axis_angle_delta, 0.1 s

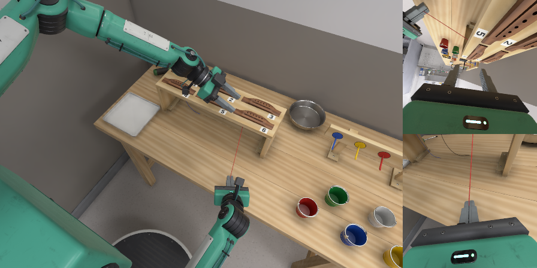R 508 -176 42, 73 39 -57, 47 -88 0, 0. L 681 -84 243, 13 -80 -59, 99 17 0, 50. Camera 183 -281 871, 45 30 -84, 52 -86 -3

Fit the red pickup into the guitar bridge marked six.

right position: 0.0 0.0 0.0; gripper: 2.2
left position: 0.0 0.0 0.0; rotation: -0.05 -0.27 -0.96 0.1
